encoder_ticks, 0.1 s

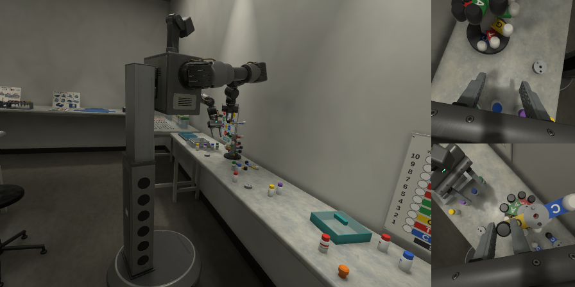R joints 99 -2 -101 90 -61 -7 -48, 540 101 282, 26 31 -91, 77 -64 0, 24. L joints 80 42 -103 82 -50 22 -144, 550 241 135, -6 -54 -84, -99 11 -1, 58. Torso joints 843. Base. Camera -413 -1085 467, 57 79 -24, 82 -56 9
3176,2030,904,3072,1352,1970,1497,24,2956,2530,876,2984,1476,2298,414,58,843,0,0,2048

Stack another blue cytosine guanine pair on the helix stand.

3176,2014,905,3048,1354,1974,1491,14,2956,2530,876,2985,1476,2298,414,58,843,0,0,2048
